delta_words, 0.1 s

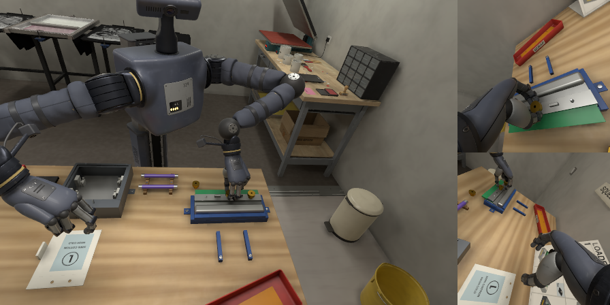R -282 470 296, 1 100 0, 100 -1 -8, 62, tips 15 8 125, 24 86 125, 6 86 125, -10 40 66, -22 39 60. L 83 602 544, 0 100 1, -40 0 92, 20, tips 16 -30 124, 23 -64 125, 6 -64 125, -10 -41 58, -21 -40 53. Base. Camera 670, 8 61 78, 99 -13 0

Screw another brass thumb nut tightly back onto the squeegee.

R right 0 open 1t500500500i500500500m500500500r500500500l500500500 L right 0 cw 25 close 15t499487497i499505499m500507498r500499498l500499499
